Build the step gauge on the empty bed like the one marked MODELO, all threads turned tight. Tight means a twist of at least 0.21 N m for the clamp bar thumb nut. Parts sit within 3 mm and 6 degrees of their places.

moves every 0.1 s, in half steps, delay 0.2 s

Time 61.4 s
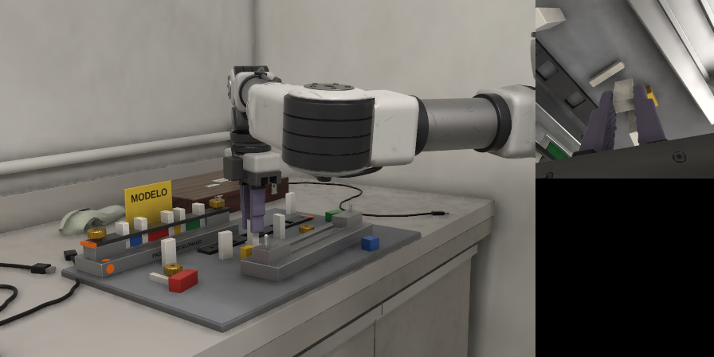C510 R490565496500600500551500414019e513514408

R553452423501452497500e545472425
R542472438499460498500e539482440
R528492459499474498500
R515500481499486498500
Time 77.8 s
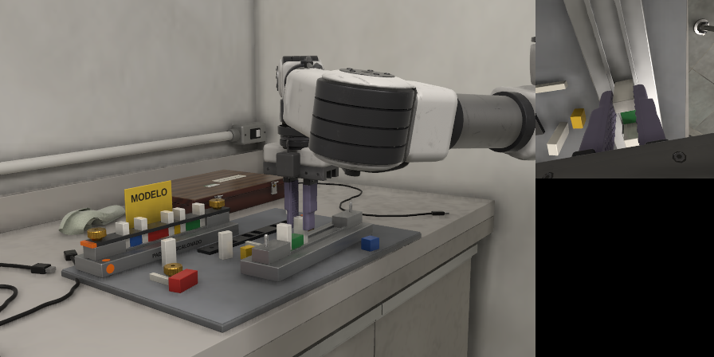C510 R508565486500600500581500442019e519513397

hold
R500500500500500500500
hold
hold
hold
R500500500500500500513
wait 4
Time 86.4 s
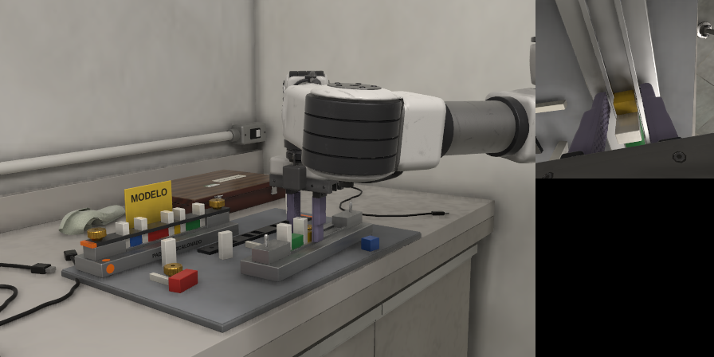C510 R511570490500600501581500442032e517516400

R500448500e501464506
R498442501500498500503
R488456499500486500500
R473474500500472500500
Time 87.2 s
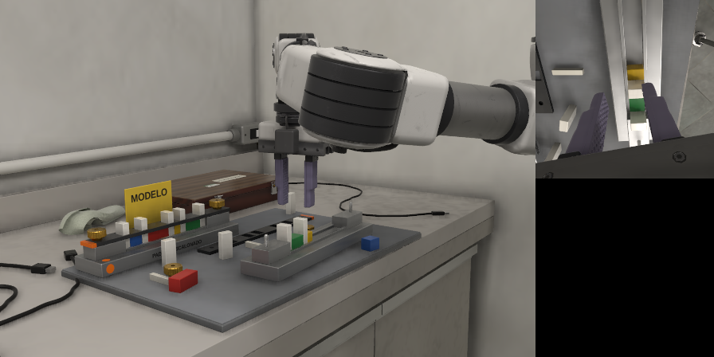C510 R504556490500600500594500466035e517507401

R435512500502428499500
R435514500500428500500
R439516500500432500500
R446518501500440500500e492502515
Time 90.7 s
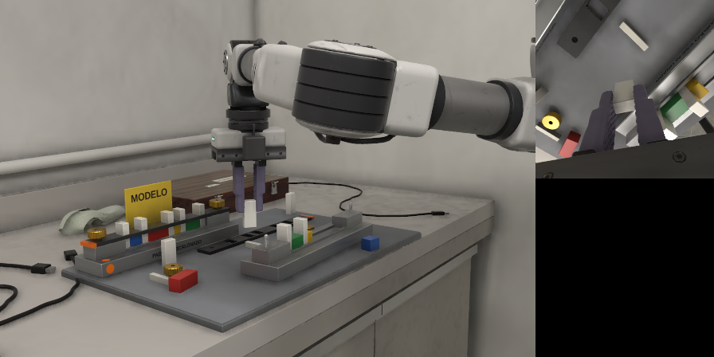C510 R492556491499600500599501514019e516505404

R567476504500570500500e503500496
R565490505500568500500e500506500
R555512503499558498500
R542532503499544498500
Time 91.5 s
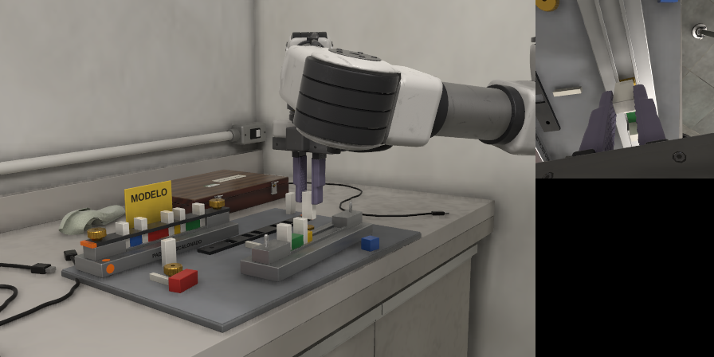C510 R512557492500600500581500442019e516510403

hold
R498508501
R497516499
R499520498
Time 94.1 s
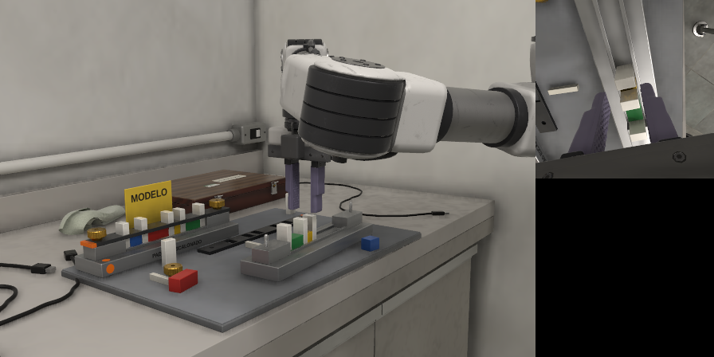C510 R508556488500600500582500442032e517510399

R404506428498490501500
R402516427498490501500
R401526425500490500500e518518473
R404532428501490502500e514516479
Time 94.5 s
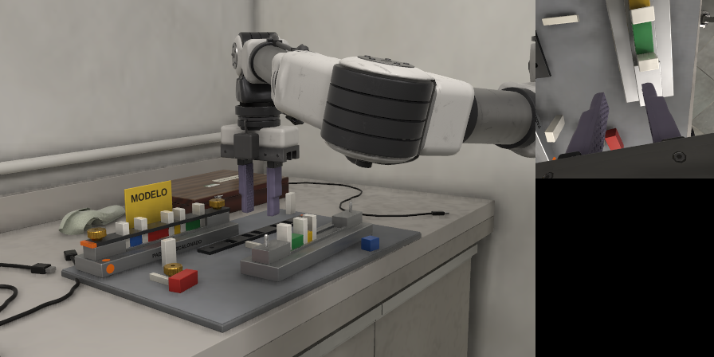C510 R487557473501600500585499448035e522512391

R412536435499492503500e506520490
R428538447498494501500e501518497
R453538466500496500500e498516496
R476530483
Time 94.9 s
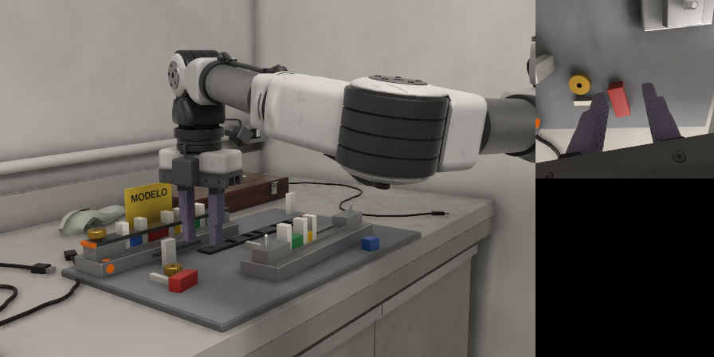C510 R469565458501600500589499454035e524516388

R493516495499498503500
R498504501
hold
hold
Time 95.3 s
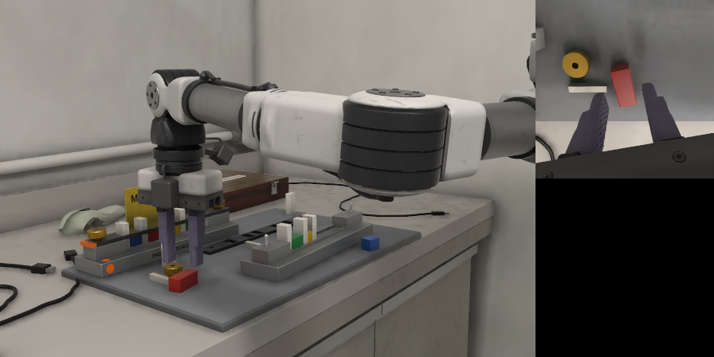C510 R466569456500600500589500455035e524518388

R500514500
R500530500500502500500
R500532500
R500526500
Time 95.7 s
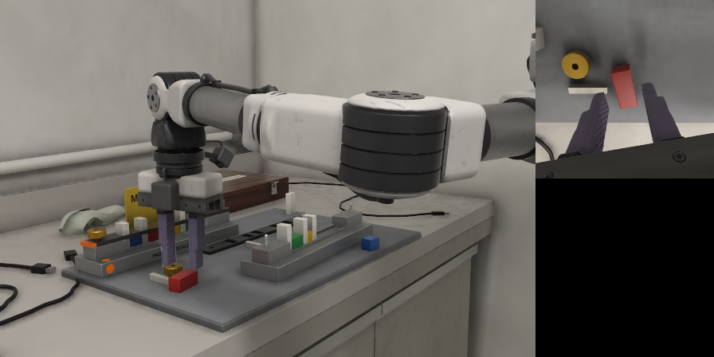C510 R466572456500600500589500454035e524519388

R500514500
hold
hold
R500500500500500500475
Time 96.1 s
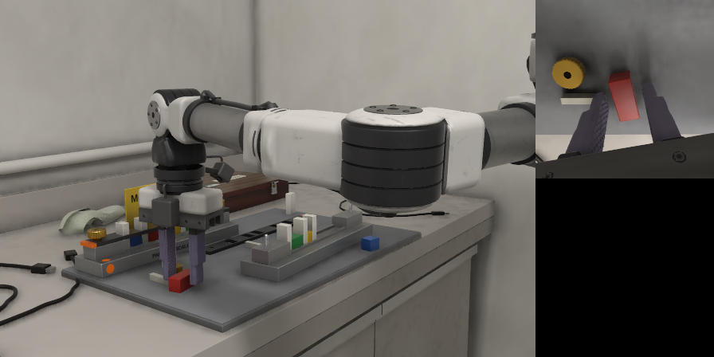C510 R466575456500600500589500454035e524521388

hold
hold
hold
hold
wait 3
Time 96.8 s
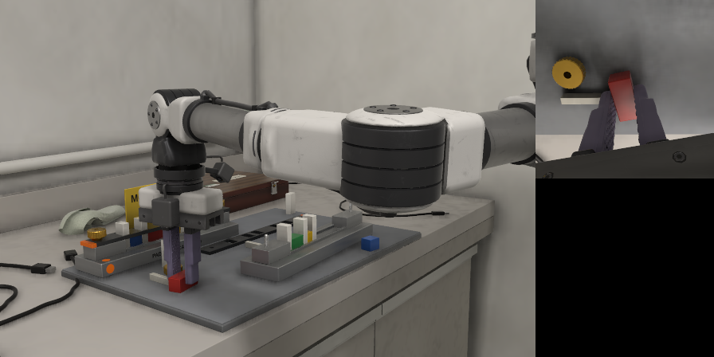C510 R466575456500600500589500454019e524521388

R505482504
R514462511
R538446530500504500500
R561440549500506500500
R579440565500506500500e494458510
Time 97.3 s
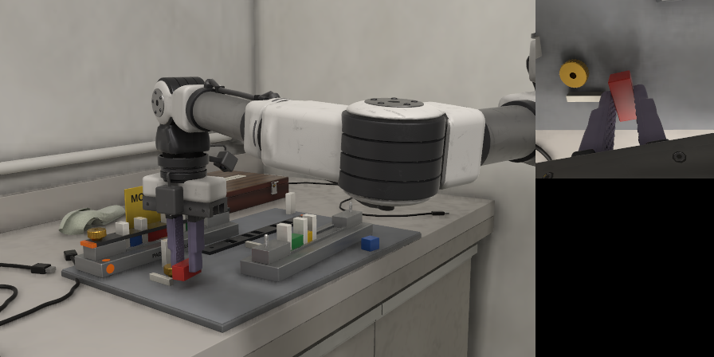C510 R470569459500600500588500453019e524519388

R588448571499506498500e488460520
R594456573499508498500e485472523
R595460575502508499500e481476532
R597468579502508499500e476476541
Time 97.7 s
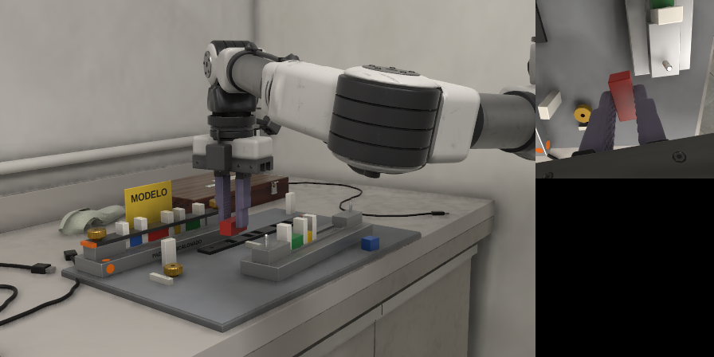C510 R488557474500600500586500449019e522511392

R597478579499508498500e472476550
R593492576499508498500e470484556
R582506568502508499500e473492557
R555520546
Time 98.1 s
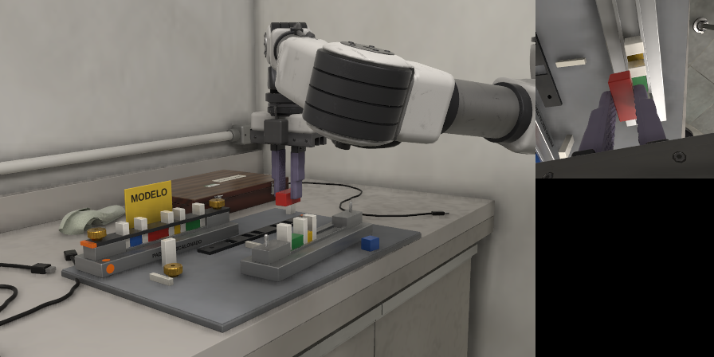C510 R508552491500600499583500444019e516506402

R528528524
R511520508
hold
R500500500
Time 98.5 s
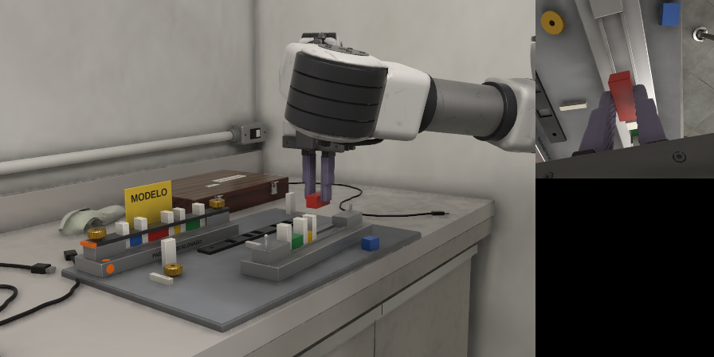C510 R516557498500600500581500442019e513508408

hold
R498502501
R498510501
R500522500500502500500
R500532500
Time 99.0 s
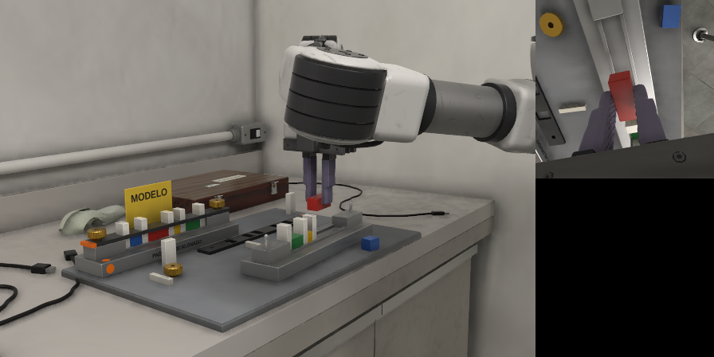C510 R516557498500600500581500442019e513509408

R500536500
R499532498
R499524498
R499518498
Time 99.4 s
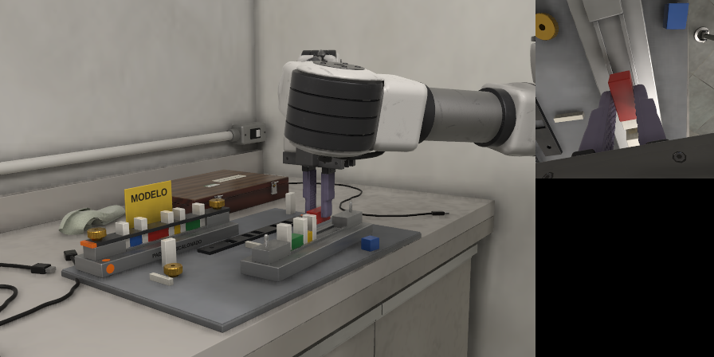C510 R516564498500600500581500441019e513513408

R499516498e501502497
R499512498
R497508499
hold
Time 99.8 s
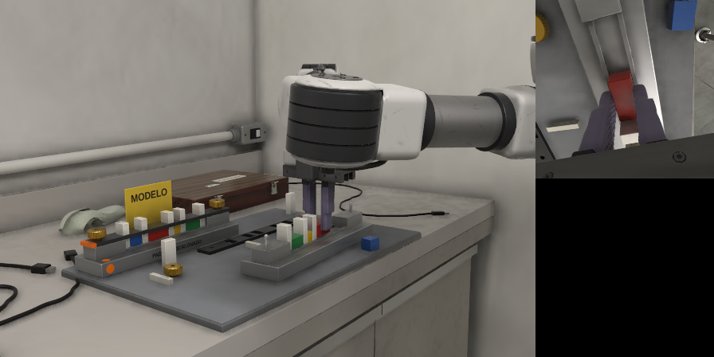C510 R516568497500600500581500441019e513514407

hold
R499502498500500500512
hold
hold
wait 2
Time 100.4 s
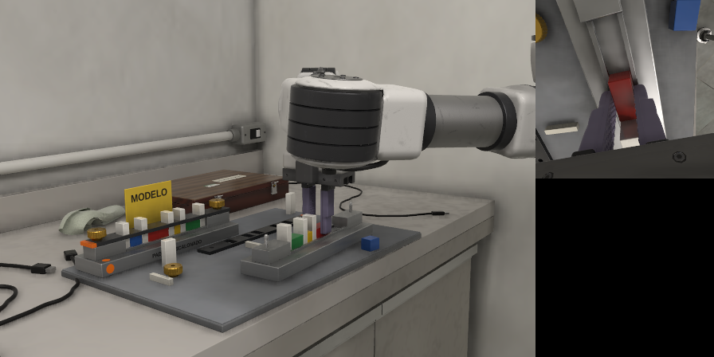C510 R516569497500600500581500441019e513514407

hold
R501496502
R501480502
R500460500
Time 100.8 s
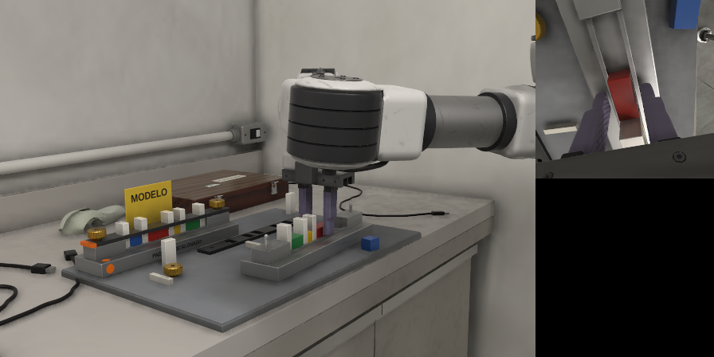C510 R516569497500600500581500441031e513514407

R499446498
R496442497500496500503e504466503
R476458492500482500500e506472495
R447476484500464500500e508482489
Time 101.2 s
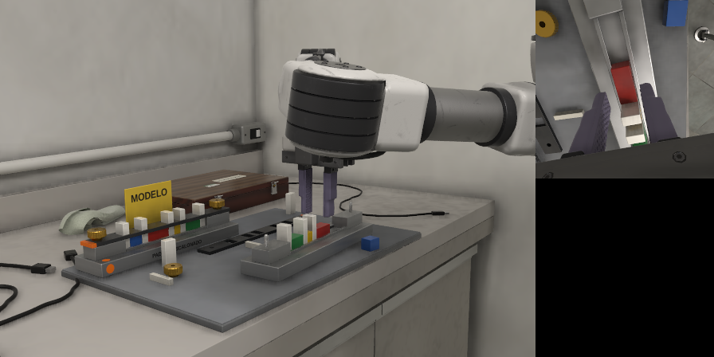C510 R516559497500600500582500442031e514509407

R418490477500446500500e509488486
R398498472500432500500e507496487
R387506468500424500500e504500491
R384510467500422500500e503496496
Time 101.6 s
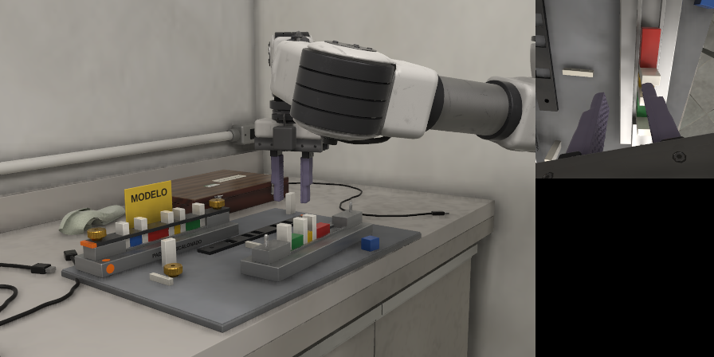C510 R499555492500600500597500477034e515507404

R382512468500422500500e499498503
R384516467500424500500e493504513
R390520469501428502500e489506519
R400522473501434502500e489510522
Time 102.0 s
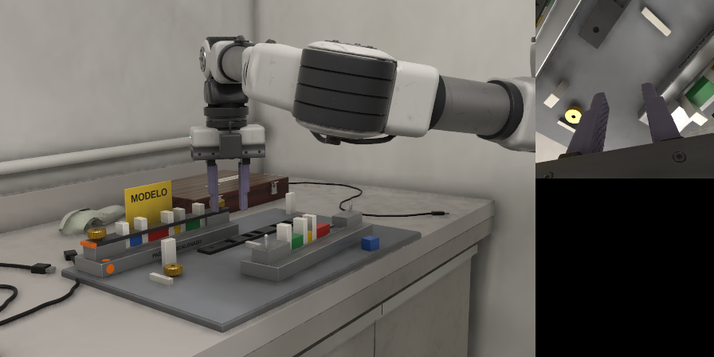C510 R474558485501600500594499535034e515507405

R427520481501450502500e489510522
R453518488501468502500e492506515
R478510496501484502500
hold
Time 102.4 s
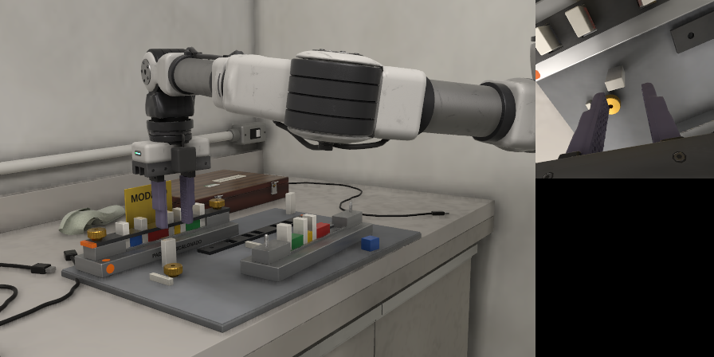C510 R457562480500600500574500568034e513508409

hold
hold
R500512500500502500500
R500524500
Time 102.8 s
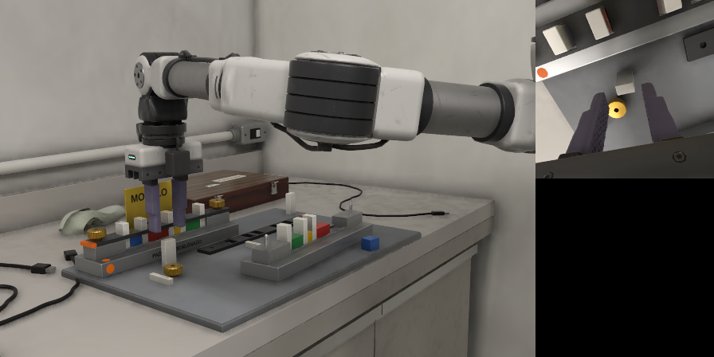C510 R457563480500600500572500569034e513509409

R500530500
R500532500
R500528500
R500518500
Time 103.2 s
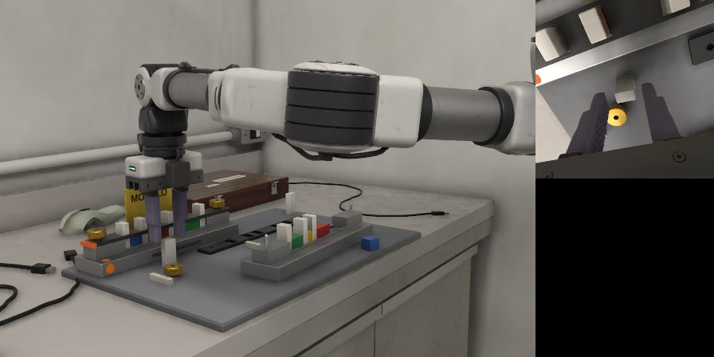C510 R457569480500600500573500569034e512512409

R500508500
hold
hold
R500502500500500500476
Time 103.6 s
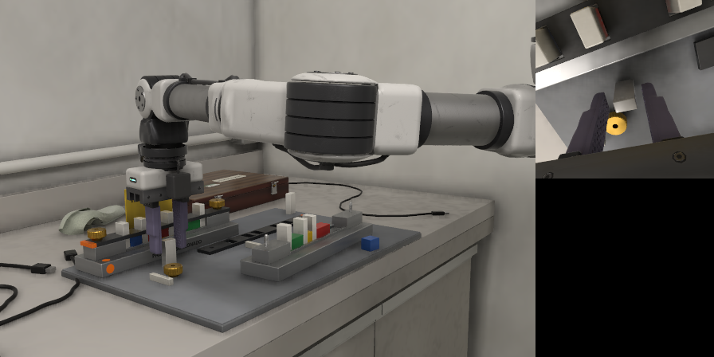C510 R457571480500600500573500569034e512513409

hold
R500500500
hold
hold
hold
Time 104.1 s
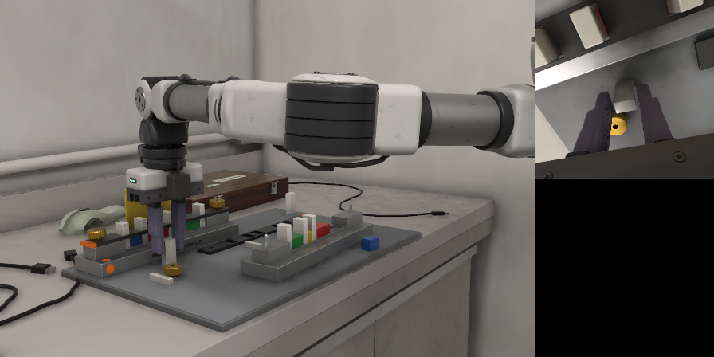C510 R457571480500600500573500569019e512514409

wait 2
R505480502500502500500
R514456506500508500500e502476499
R543440514500528500500e504464495
R575434527500546500500e510462488
